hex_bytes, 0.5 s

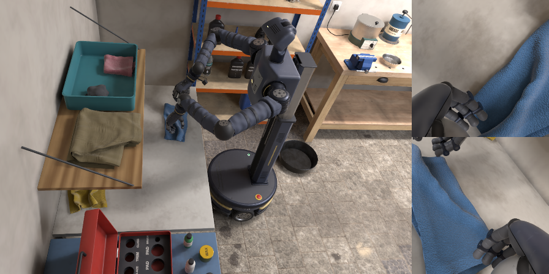R 30 1339 1527, 0 100 0, -80 0 -59, 29, tips 15 25 124, 21 69 126, 4 69 125, -13 70 121, -27 72 109. L 18 1329 1281, 39 92 -2, 92 -39 -4, 34, tips 15 -22 124, 21 -71 126, 4 -71 125, -13 -72 122, -28 -73 109. Base. Camera 2204, 10 73 68, 99 -13 0

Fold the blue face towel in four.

800800800800800800B0E80080080080080080080080080080080080080080080075A8D57B2AF38047E9A3C800800800800800800800800800800800800800800800800800800
